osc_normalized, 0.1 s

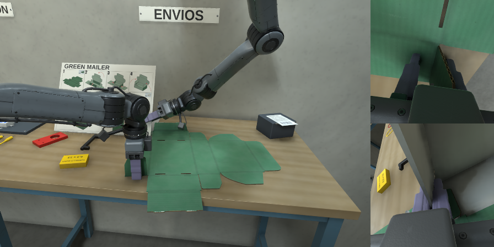R 407 -91 69, 24 88 -40, 77 -43 -47, 7. L 126 1 17, 0 0 -100, -96 29 0, 36. Base. Camera -491 109 435, 85 -36 -38, -38 -92 3

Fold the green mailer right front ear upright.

[0.000, 0.000, 0.000, 0.000, 0.000, 0.000, 0.99, 0.000, 0.000, 0.000, 0.000, 0.000, 0.000, 0.99, 0.000, 0.000, 0.000]
